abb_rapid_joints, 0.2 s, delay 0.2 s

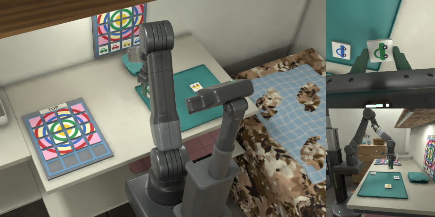R joints 12 42 89 0 49 -32, 526 -163 77, 0 0 -100, -35 94 0, 50. Torso joints 419. Base. Camera -678 526 1473, 57 -37 -74, -47 -88 7
MoveAbsJ [11.6,41.5,89.3,-0.3,49.1,-31.8], vmax, fine, tool0;
g_MoveTo 49.5;
Set_torso [419.0];
Set_base [0.0,0.0,0.0];

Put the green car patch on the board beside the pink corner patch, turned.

MoveAbsJ [-0.3,36.6,99.3,-0.3,44.1,-35.3], vmax, fine, tool0;
g_MoveTo 46.7;
Set_base [0.0,-0.1,0.0];
